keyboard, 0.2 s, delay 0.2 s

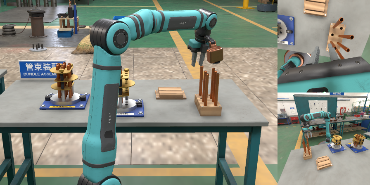R 283 434 1729, -9 97 22, 93 0 37, 30. Base. Camera 680, 0 32 95, 100 0 0

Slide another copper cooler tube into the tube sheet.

> d2 f1
